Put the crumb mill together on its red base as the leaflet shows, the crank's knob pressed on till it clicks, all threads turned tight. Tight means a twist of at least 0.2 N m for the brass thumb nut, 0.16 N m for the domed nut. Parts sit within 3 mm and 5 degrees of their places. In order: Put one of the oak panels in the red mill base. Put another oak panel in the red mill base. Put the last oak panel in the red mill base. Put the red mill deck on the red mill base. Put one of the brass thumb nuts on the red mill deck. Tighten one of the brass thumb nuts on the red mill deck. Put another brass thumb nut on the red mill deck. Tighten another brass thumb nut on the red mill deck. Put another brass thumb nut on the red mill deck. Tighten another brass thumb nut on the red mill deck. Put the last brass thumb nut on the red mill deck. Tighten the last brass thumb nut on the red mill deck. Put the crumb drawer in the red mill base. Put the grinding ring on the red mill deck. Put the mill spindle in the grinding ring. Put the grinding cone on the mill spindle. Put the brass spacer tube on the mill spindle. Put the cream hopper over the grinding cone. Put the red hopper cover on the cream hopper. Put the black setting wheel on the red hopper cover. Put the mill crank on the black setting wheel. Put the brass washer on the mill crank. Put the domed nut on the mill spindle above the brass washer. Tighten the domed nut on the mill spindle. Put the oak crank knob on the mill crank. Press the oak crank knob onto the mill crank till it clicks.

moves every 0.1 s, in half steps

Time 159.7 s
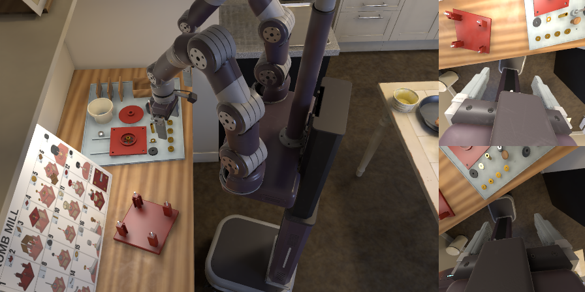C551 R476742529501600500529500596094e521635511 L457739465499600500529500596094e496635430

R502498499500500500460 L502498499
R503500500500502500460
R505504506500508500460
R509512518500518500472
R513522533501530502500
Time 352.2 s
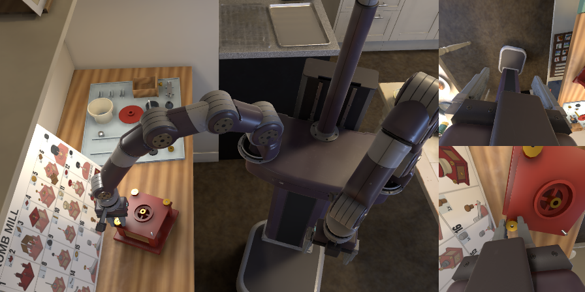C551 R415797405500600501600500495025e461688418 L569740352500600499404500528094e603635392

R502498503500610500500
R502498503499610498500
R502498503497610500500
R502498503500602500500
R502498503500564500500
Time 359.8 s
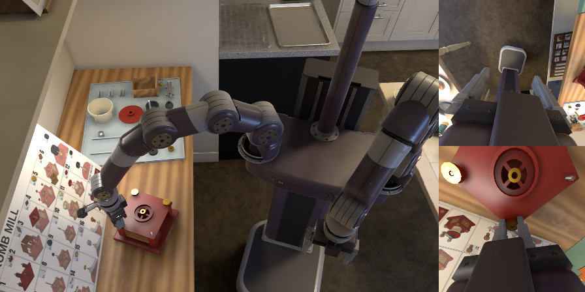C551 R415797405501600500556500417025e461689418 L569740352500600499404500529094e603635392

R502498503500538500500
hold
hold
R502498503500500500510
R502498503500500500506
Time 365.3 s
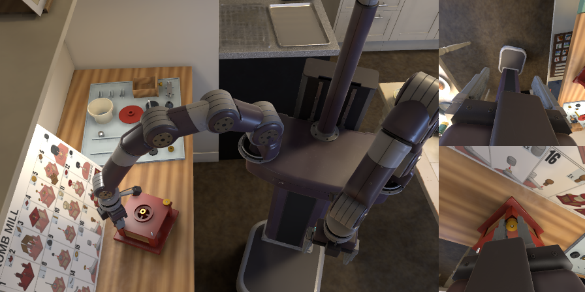C551 R415797405499600500446499584025e461688419 L569740352500600499404500529094e603635392

R501498502497606500500
R501498502497606500500
R501498502497608500500
R501498502500606500500
R502498503500606500500
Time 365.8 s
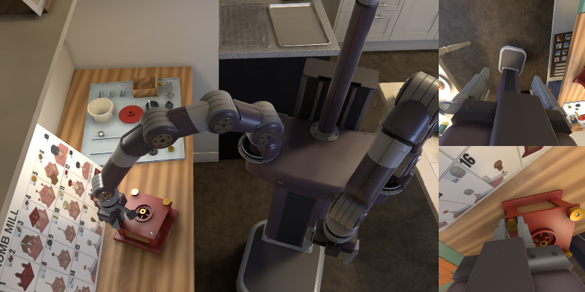C551 R415797405499600501544499590025e461688418 L569740352500600499404500529094e603635392

R502498503498606501500
R504498502499606498505
R504498502497606500500
R503498500498608501500
R503498500500610500505
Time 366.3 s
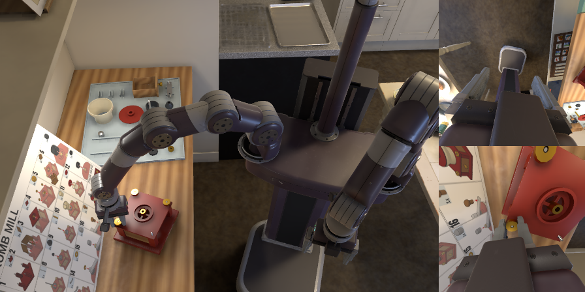C551 R415797405500600501600499509025e461689418 L569740353500600499404500529094e603635392

R503498500498606501500
R501498502498598501505
R501498502500562500505
R501498502500522500500
hold
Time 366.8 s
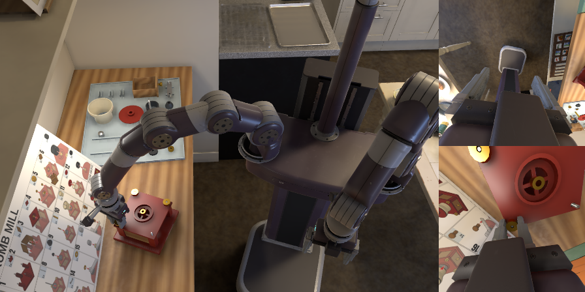C551 R415797405501600501589500454025e461689418 L569740352500600499404500528094e603635392

hold
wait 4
R501498502498540501500
R501498502498572501500
R501498502500550500500
R501498502500518500505
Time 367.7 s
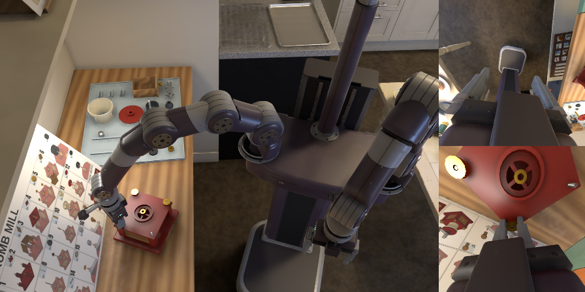C551 R415797405501600500568499427024e461689419 L569740352500600499404500528094e603635392

hold
R501498502500500500505
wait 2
R501498502500500500510
R501498502501500502508
hold
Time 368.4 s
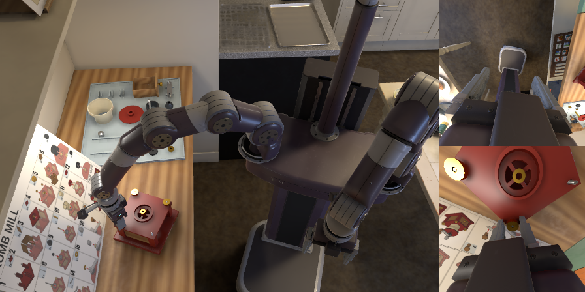C551 R415798405501600501567500426031e461689418 L569740352500600499404500529094e603635391

R503496500500500500500
R503496500500476500500
R504498502500434500500
R504498502500406500500
R501498502500398500500
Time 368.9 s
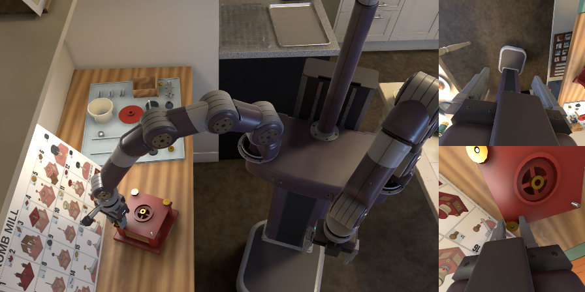C551 R415797405501600501592500461032e461689418 L569740352500600499404500528094e603635392

R501498502501422502500
R503498500500464500500
R503496500
hold
hold
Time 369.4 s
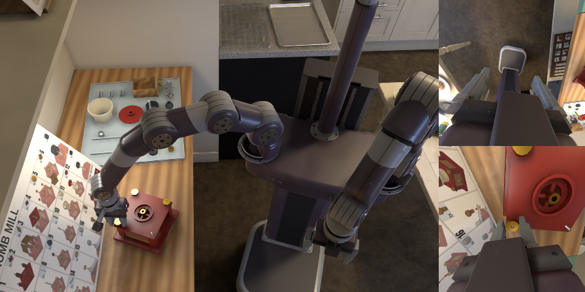C551 R415797405501600501600499495032e461689418 L569740352500600499404500529094e603635392

R504498502500500500495
hold
R501498502501500502495
hold
R501496502498500501495
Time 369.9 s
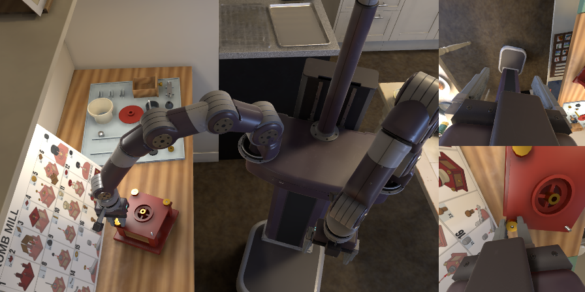C551 R415797405500600501600500495024e461689418 L569740352500600499404500529094e603635392

hold
R503498500500522500500
R503498500500558500500
R503498500498564501500
R501498502498534501500
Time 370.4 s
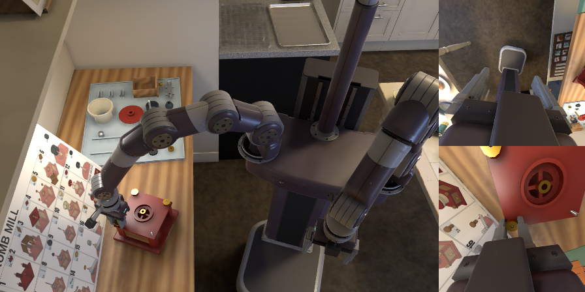C551 R415797405500600501593500463025e461689418 L569740352500600499404500529094e603635392

R501498502500510500500
hold
R501496502500502500505
hold
R501496502500500500515
hold
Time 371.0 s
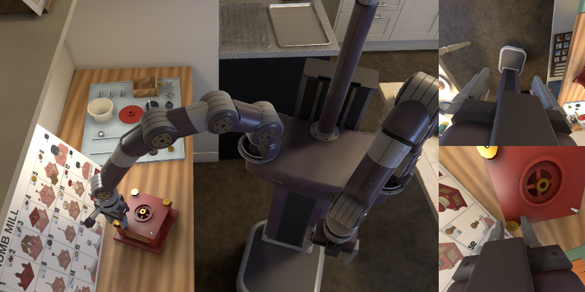C551 R415797405501600501592500462040e461689418 L569740352500600499404500529094e603635392

R504498502
hold
R503496500
R503490500
R502478503
R505462509500498500500
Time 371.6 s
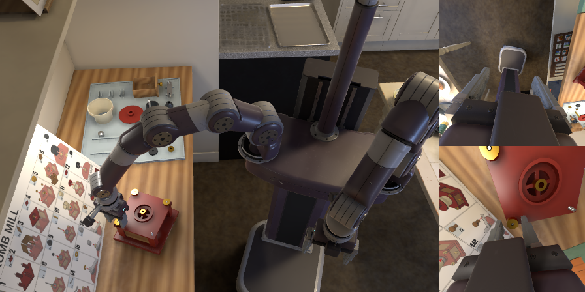C551 R415794405501600501592500462040e461687418 L569740352500600499404500529094e603635392

R506458531500486500500
R509468564500468500500
R511482590500452500500
R512492604500444500500
R517496613500442500500
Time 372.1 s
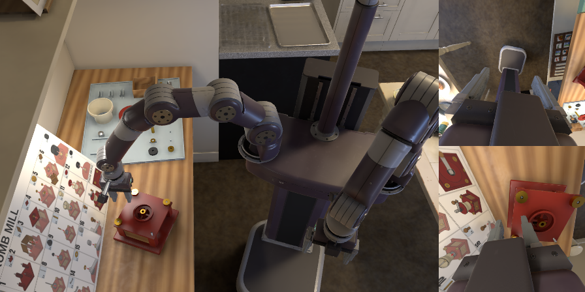C551 R417789426500600500600500500040e463678430 L569740353500600499404500529094e603635392

R521498615501442502500
R527506610501442502500
R531516608502442499500
R535526607502442499500
R537532606503444500500
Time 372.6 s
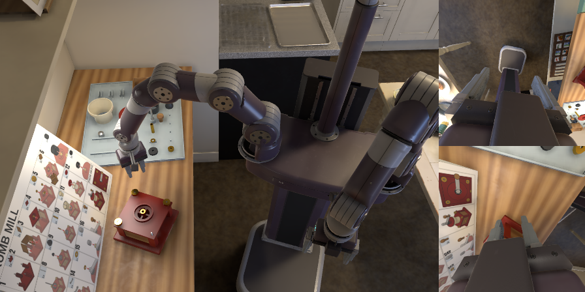C551 R425793456500600499585501553040e464677449 L569740353500600499404500528094e603635391

R540534603503446500500
R543534601503444500500
R547532600503444500500
R552532596503448500500
R554532592503450500500
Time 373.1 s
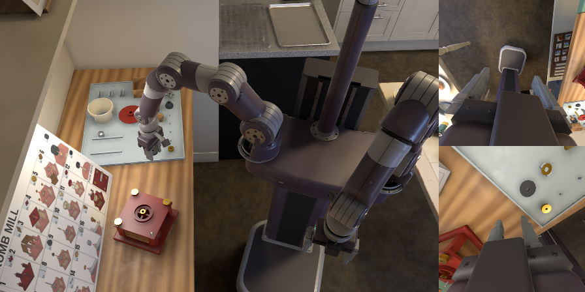C551 R438803483500600499547501588040e468683468 L569740353500600499404500528094e603635391

R553532588503452500500
R548526574503458500500
R539520556503468500500
R528514539503478500500
R517508522502486499500
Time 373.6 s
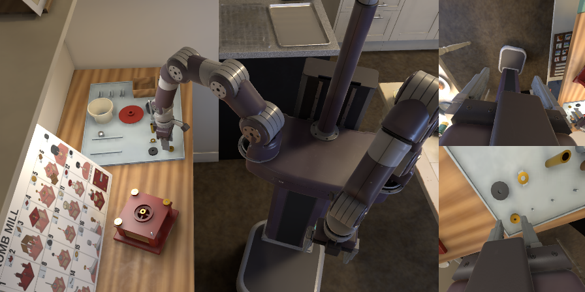C551 R448808499499600499518501598040e474688481 L569739353500600499404500528094e603635391

R509502511502494499500
hold
hold
hold
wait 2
R500500497
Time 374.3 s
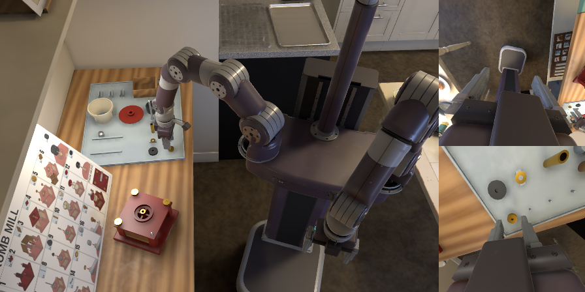C551 R449809501500600500515500599040e474689482 L569739353500600499404500529094e603635391

hold
hold
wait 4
R503502498
R506508498
R509520498
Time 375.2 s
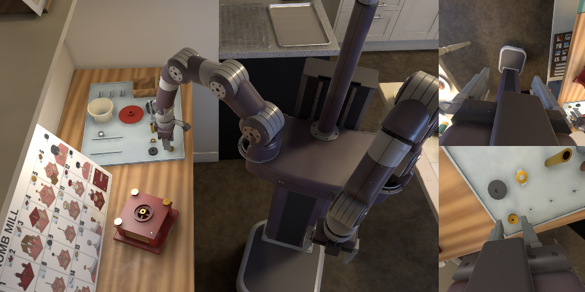C551 R449810500500600500515500599040e474690482 L569739353500600499404500529094e603635391

R510532497
R507532499
R503526500
R502516499
R502506499
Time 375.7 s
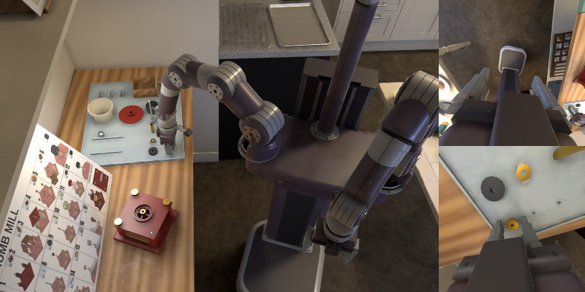C551 R450818500500600499515501599040e473697483 L569739353500600499404500529094e603635391

hold
hold
R502498499502498499495
hold
R502498499500500500495
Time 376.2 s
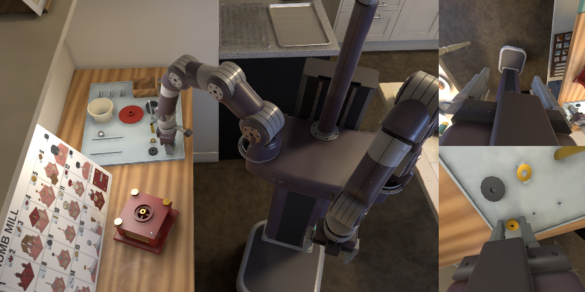C551 R450818500500600500514500599035e473697483 L569739353500600499404500529094e603635391

hold
R502498499500500500495
hold
R502498499500500500495
hold
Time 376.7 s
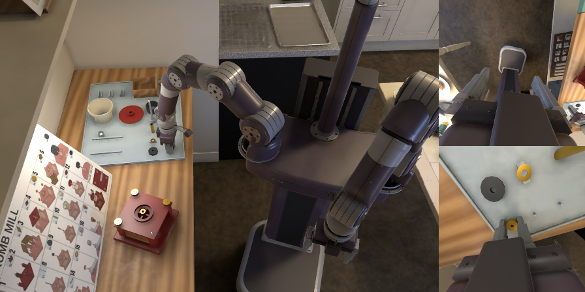C551 R450818500500600500514500599024e473697483 L569739353500600499404500529094e603635391

hold
R502494499501500502505
R502488499
R500474497
R495460494500494500500
R475458471499472498500
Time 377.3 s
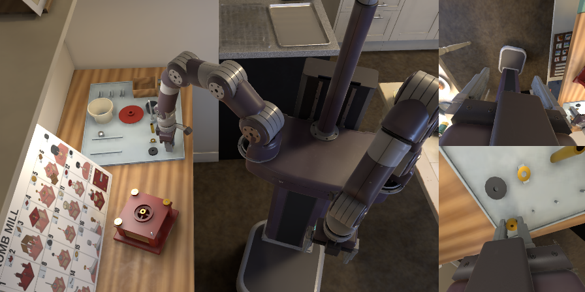C551 R449813499500600501513499599024e474692482 L569739353500600499404500529094e603635391

R452462448499450498500
R443462430500434500500
R448460416500422500500
R462460408500416500500
R476460404500414500500
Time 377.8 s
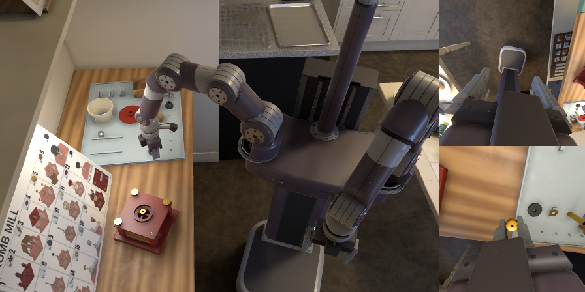C551 R436803480500600501450499587024e467684466 L569740353500600499404500529094e603635391

R490460402498414501500
R498462403497414500500
R502462405499414498500
R504462404499412498500
R511466403499412498500
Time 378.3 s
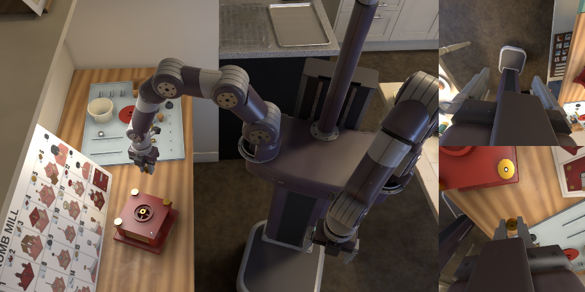C551 R434792453500600501402500521024e468673448 L569740353500600499404500529094e603635392

R515470405500414500500
R516478404500414500500
R519488404499414498500
R520492406497412500500
R522494407497412500500
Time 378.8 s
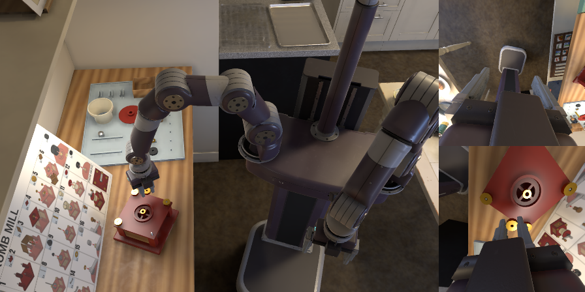C551 R438788427500600501419500442024e471668431 L569740352500600499404500529094e603635392

R525498408499414498500
R527500408499414498500
R528504412498416501500
R527510421498426501500
R524512433499438498500
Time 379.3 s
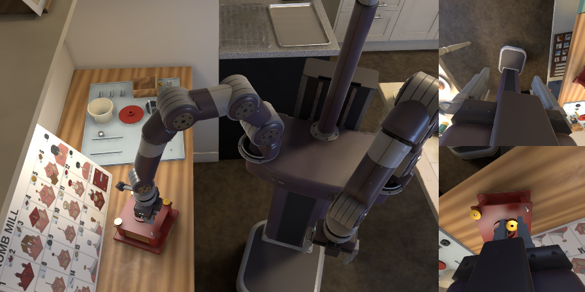C551 R445789403500600501484501401024e475669415 L569740352500600499404500529094e603635392

R518510451499454498500
R511508469497470500500
R508504484498484501500
R504500495498494501500
R503498500
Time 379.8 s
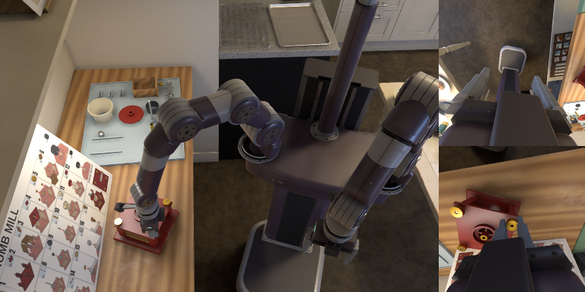C551 R447791395500600500511500401024e476671410 L569740352500600499404500529094e603635392

hold
hold
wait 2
R502496503
R504496505
hold
